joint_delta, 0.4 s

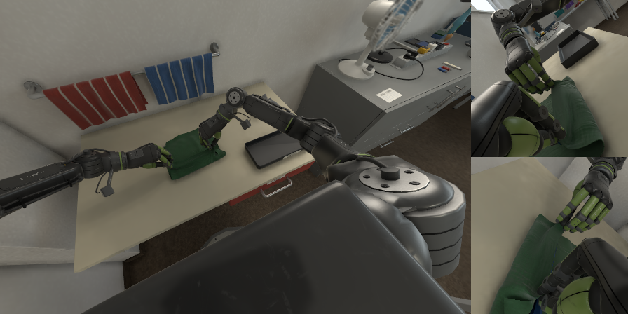R joints 46 35 -48 86 92 -73 -60, 474 -105 827, 0 14 -99, -3 99 14, 0, tips 13 40 123, 19 49 125, 5 47 125, -12 47 122, -27 49 109. L joints 83 42 -117 87 -5 35 71, 463 67 829, 2 -45 -89, -3 89 -45, 0, tips 12 -47 124, 25 -46 124, 3 -52 128, -13 -47 122, -28 -49 109. Torso joints 393. Base. Head -26 57. Camera 86 -30 1348, 48 -24 -84, -44 -90 0

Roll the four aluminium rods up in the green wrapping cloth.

R520461495405505484427501t504517493i500486494m500496498r500500500l500501500 L484464504437505500507500t506479491i494511495m501510495r500500500l500499500 B500500500
